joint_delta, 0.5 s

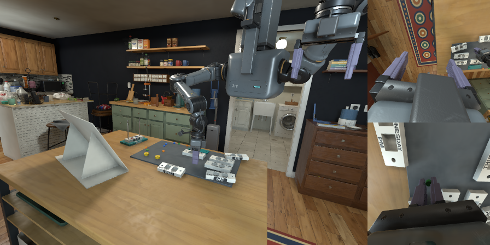R joints 75 15 -102 82 -73 -12 37, 465 -53 54, 0 0 -100, -86 -51 0, 14. L joints 141 32 -143 76 -83 44 117, 542 374 470, 0 0 -100, 0 -100 0, 94. Torso joints 778. Base. Camera 1086 425 432, -72 -66 -23, -68 73 5

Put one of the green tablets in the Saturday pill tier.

R482335508359485506528498
